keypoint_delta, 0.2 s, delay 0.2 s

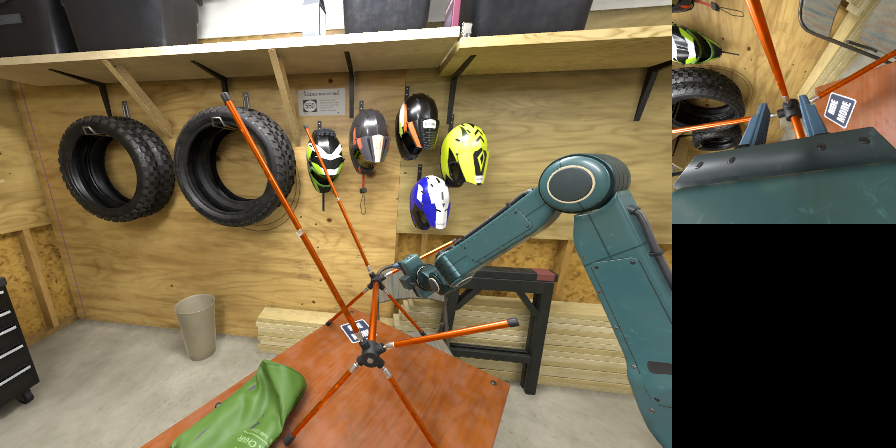R 203 348 730, -19 35 92, 50 84 -22, 42. Camera 643, 0 25 97, 100 0 0

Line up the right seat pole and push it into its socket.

R499503507499498499500498500
